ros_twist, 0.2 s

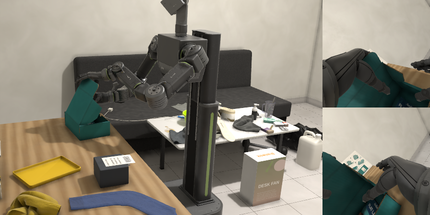R 531 -130 900, 84 54 -10, 54 -84 -1, 81, tips 13 -11 103, 18 88 105, 3 90 105, -11 90 102, -23 86 87. L 557 -68 991, 48 -25 -84, -74 39 -54, 81, tips 13 11 103, 18 -89 104, 3 -90 105, -10 -90 102, -24 -88 86. Base. Camera 1012 1789 1499, -41 -86 -31, -91 42 3

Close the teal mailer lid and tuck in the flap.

right_twist: {linear: {x: 0.002, y: -0.077, z: -0.021}, angular: {x: -0.31, y: -0.19, z: 0.57}}
right_gripper: {position: 0.080}
right_thumb: {thumb_x: 0.000, thumb_y: 0.000, thumb_z: 0.000}
right_index: {index_x: 0.000, index_y: 0.000, index_z: 0.000}
right_middle: {middle_x: 0.000, middle_y: 0.000, middle_z: 0.000}
right_ring: {ring_x: 0.000, ring_y: 0.000, ring_z: 0.000}
right_little: {little_x: 0.000, little_y: 0.000, little_z: 0.000}
left_twist: {linear: {x: -0.065, y: -0.002, z: -0.085}, angular: {x: 0.04, y: 0.06, z: 0.14}}
left_gripper: {position: 0.081}
left_thumb: {thumb_x: 0.000, thumb_y: 0.000, thumb_z: 0.000}
left_index: {index_x: 0.000, index_y: 0.000, index_z: 0.000}
left_middle: {middle_x: 0.000, middle_y: 0.000, middle_z: 0.000}
left_ring: {ring_x: 0.000, ring_y: 0.000, ring_z: 0.000}
left_little: {little_x: 0.000, little_y: 0.000, little_z: 0.000}
cmd_vel: {linear: {x: 0.000, y: 0.000}, angular: {z: 0.00}}
